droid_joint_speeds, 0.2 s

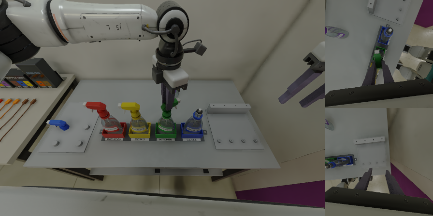R joints 120 71 -107 100 -78 100 -139, 422 -403 1038, 0 0 -100, -20 -98 0, 50. L joints 102 13 -95 92 -78 88 -163, 432 4 981, 0 0 -100, -88 -48 0, 21. Torso joints 361. Base. Head 3 52. Camera 145 4 1323, 62 4 -79, 6 -100 0

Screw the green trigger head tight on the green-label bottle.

[0.00, 0.00, 0.00, 0.00, 0.00, 0.00, 0.00, 0.61, 0.01, 0.01, -0.01, 0.04, -0.02, -0.02, 0.02, 0.69, 0.000, 0.000, 0.000, 0.00, 0.00, 0.00]
